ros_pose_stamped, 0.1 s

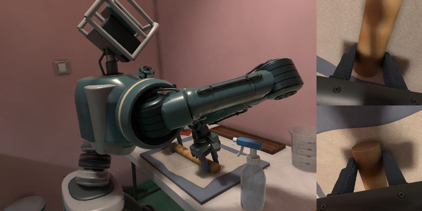R 330 -126 778, 29 0 -96, -96 -2 -29, 41. L 325 100 776, 30 1 -95, -95 -2 -30, 41. Base. Camera -190 -674 1209, 48 85 -23, 86 -51 -9
right_pose: {position: {x: 0.3297, y: -0.1262, z: 0.7780}, orientation: {x: -0.708, y: 0.691, z: -0.106, w: 0.104}}
right_gripper: {position: 0.0411}
left_pose: {position: {x: 0.3247, y: 0.1000, z: 0.7761}, orientation: {x: -0.707, y: 0.691, z: -0.102, w: 0.110}}
left_gripper: {position: 0.0411}
base: {forward: 0.0000, left: 0.0000, turn_left: 0.000}

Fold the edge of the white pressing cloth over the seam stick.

right_pose: {position: {x: 0.3294, y: -0.1252, z: 0.7766}, orientation: {x: -0.711, y: 0.688, z: -0.102, w: 0.101}}
right_gripper: {position: 0.0311}
left_pose: {position: {x: 0.3249, y: 0.0991, z: 0.7742}, orientation: {x: -0.706, y: 0.692, z: -0.105, w: 0.108}}
left_gripper: {position: 0.0312}
base: {forward: -0.0001, left: 0.0001, turn_left: 0.000}
